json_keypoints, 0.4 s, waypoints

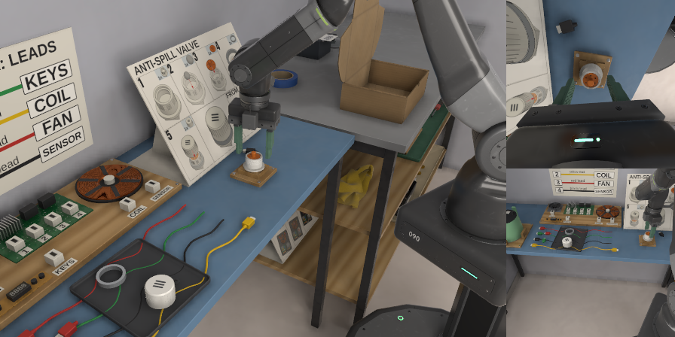R 314 -445 69, 0 0 -100, -61 79 0, 62. Camera 894 355 644, -49 -68 -54, -82 58 1
{"arm": {"points": [314.2, -445.3, 188.8, 339.3, -477.5, 68.8, 289.5, -412.8, 68.8]}}

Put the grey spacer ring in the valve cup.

{"arm": {"points": [332.1, -438.7, 209.7, 358.9, -469.3, 89.7, 305.5, -407.6, 89.8]}}
